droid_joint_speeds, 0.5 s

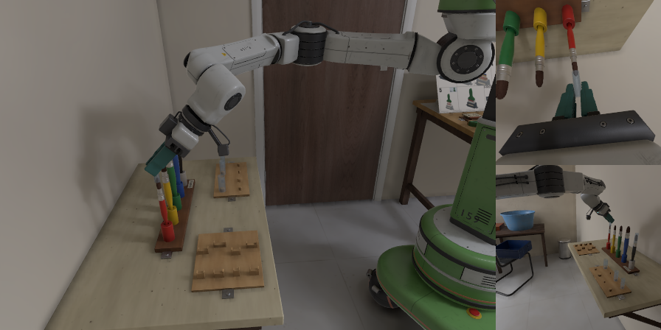R joints 46 95 -96 66 -117 52 -129, 1070 -160 216, 69 -22 -69, 30 95 0, 14. Torso joints 389. Camera 1158 489 526, -39 -80 -46, -89 46 -4

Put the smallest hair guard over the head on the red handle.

[-0.01, -0.07, -0.05, -0.02, -0.07, -0.06, 0.05, 0.72, 0.000]
